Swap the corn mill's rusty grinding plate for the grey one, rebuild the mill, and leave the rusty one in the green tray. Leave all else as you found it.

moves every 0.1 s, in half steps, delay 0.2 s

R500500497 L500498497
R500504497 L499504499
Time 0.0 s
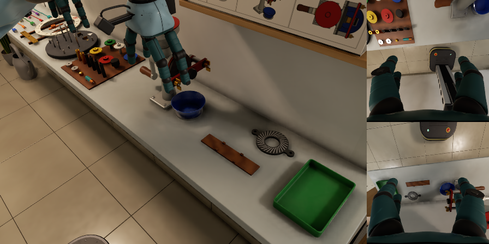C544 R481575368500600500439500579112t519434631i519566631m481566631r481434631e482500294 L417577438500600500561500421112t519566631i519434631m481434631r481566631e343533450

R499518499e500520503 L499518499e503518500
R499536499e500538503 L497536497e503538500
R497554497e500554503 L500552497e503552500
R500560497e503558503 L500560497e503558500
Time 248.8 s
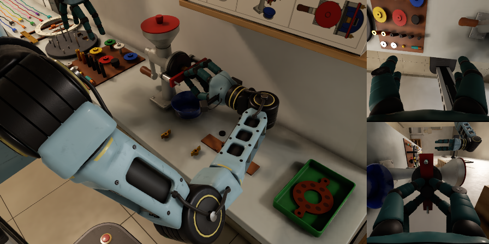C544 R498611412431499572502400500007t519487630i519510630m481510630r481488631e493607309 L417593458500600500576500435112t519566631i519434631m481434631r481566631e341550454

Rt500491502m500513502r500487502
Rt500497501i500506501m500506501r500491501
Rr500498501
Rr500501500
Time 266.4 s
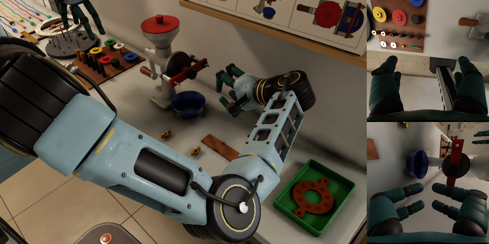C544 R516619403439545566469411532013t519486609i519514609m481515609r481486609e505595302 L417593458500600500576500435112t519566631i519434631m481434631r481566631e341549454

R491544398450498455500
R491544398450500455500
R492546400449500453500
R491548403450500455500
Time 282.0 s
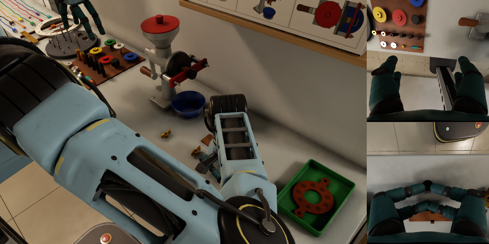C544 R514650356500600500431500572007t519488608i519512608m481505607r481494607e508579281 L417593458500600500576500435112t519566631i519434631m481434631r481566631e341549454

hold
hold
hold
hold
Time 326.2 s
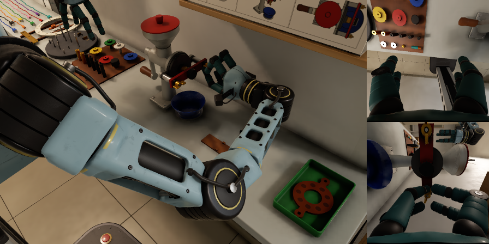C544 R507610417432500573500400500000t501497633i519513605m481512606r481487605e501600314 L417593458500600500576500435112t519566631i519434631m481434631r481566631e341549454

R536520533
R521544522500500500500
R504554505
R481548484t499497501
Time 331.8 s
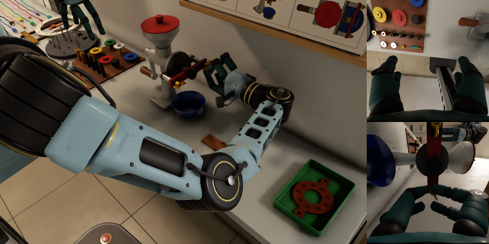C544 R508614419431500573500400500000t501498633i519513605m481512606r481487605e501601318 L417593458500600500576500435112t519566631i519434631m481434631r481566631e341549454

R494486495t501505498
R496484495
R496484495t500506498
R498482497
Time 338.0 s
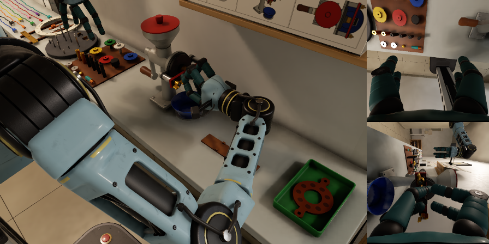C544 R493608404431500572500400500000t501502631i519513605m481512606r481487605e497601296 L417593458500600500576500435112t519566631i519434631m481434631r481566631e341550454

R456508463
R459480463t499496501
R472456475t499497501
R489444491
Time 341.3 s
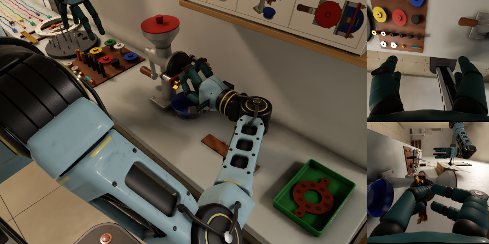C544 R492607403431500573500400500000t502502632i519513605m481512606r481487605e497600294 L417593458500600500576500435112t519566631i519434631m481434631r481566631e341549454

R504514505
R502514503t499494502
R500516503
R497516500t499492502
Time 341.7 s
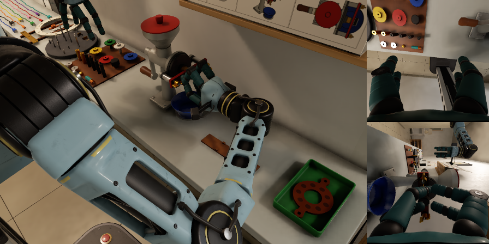C544 R493609404431500573500400500000t501503631i519513605m481512606r481487605e497601296 L417593458500600500576500435112t519566631i519434631m481434631r481566631e341549454

R496516498t499492503
R497494500t499491503
Rt499490503
Rt499490503
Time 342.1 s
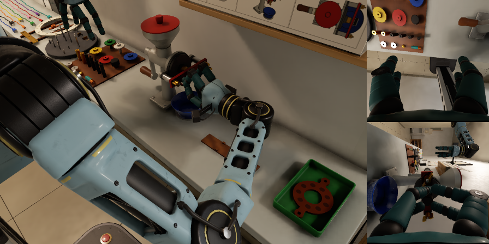C544 R493611404431500573500400500000t501504631i519513605m481512606r481487605e497601296 L417593458500600500576500435112t519566631i519434631m481434631r481566631e341549454

Rt499493502
hold
Rt499495501
R500504493t499496501
R506510481t499497501
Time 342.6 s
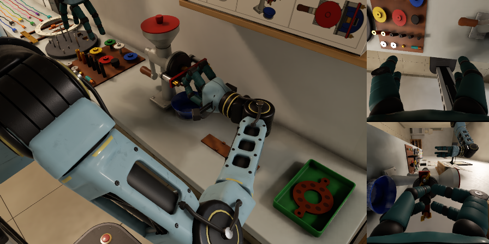C544 R493610404431500573500400500000t501498633i519513605m481512606r481487605e497601296 L417593458500600500576500435112t519566631i519434631m481434631r481566631e341549454

R514516468
R515518459
R513514463
R508508477t500500499
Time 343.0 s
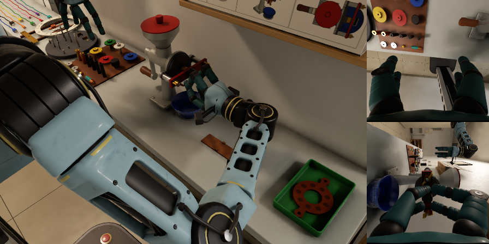C544 R495611401431500573500400500000t501498634i519513605m481512606r481487605e497601294 L417593458500600500576500435112t519566631i519434631m481434631r481566631e341549454

Rt500504498
Rt500505498
Rt500503499
hold
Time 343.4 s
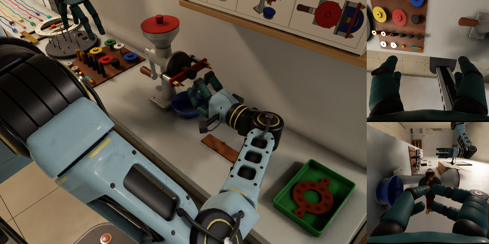C544 R497613397431500573500400500000t501498633i519513605m481512606r481487605e497600292 L417593458500600500576500435112t519566631i519434631m481434631r481566631e341549454

Rt501497501i500502503m500502503r500499503
Rt505484505i500512516m500512515r500489516
Rt511459505i500532525m500532525r500469525
Rt514445500i500544523m500544523r500456523
Rt511456496i500539513m500539513r500461513
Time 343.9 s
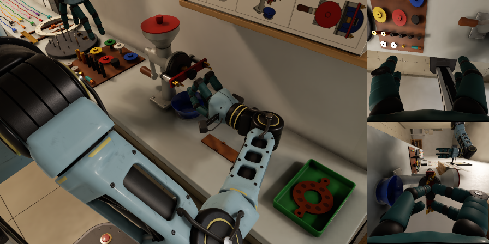C544 R497613398431500573500400500004t502496634i519515609m481515610r481485609e497600292 L417593458500600500576500435112t519566631i519434631m481434631r481566631e341549454

Rt507472493
Rt504486495m500511500
Ri500507499m500508499r500492499
hold
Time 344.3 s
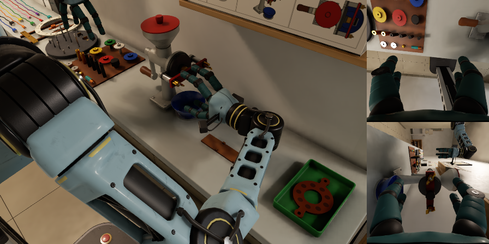C544 R497613398431500573500400500101t516441634i519559632m481558632r481442632e497600292 L417593458500600500576500435112t519566631i519434631m481434631r481566631e341549454

R500498493
R504492482
R508486467
R513482449
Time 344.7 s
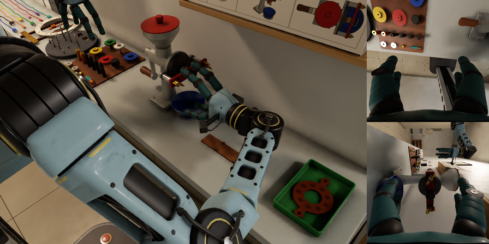C544 R497613397431500573500400500112t518434631i519566631m481566631r481434631e497600292 L417593458500600500576500435112t519566631i519434631m481434631r481566631e341549454

R518476436
R521472423
R522470420
R519472424e495468452
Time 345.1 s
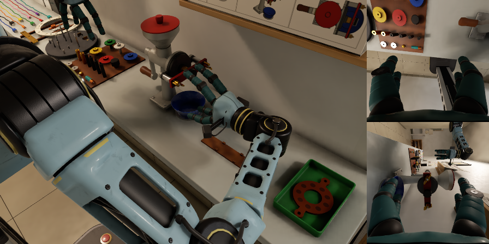C544 R499610390432500573500400500112t518434631i519566631m481566631r481434631e497596285 L417593458500600500576500435112t519566631i519434631m481434631r481566631e341549454

R516476437
R512480452
R508486467
hold
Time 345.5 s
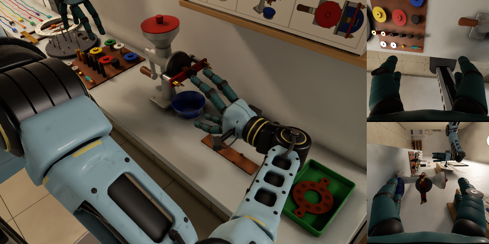C544 R503605377432500573500400500112t518434631i519566631m481566631r481434631e497590276 L417593458500600500576500435112t519566631i519434631m481434631r481566631e341550454

hold
hold
hold
hold
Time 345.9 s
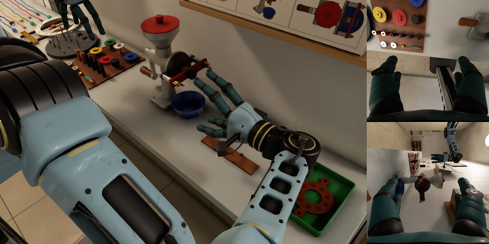C544 R504604373431500573500400500112t518434631i519566631m481566631r481434631e496588273 L417593458500600500576500435112t519566631i519434631m481434631r481566631e341550454

hold
hold
hold
hold
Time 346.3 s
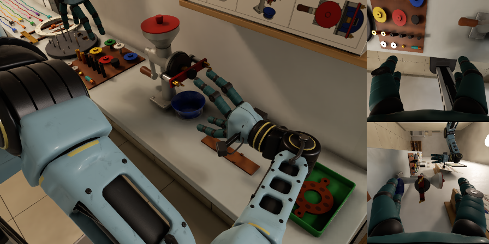C544 R504604373431500573500400500112t518434631i519566631m481566631r481434631e496588273 L417593458500600500576500435112t519566631i519434631m481434631r481566631e341550454

hold
hold
hold
hold
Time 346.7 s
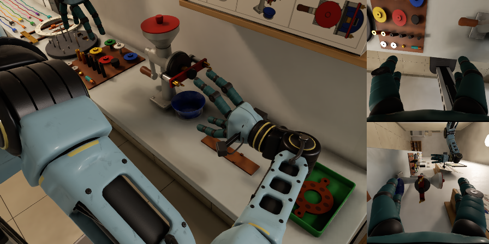C544 R504604373431500573500400500112t518434631i519566631m481566631r481434631e496588273 L417593458500600500576500435112t519566631i519434631m481434631r481566631e341550454

done
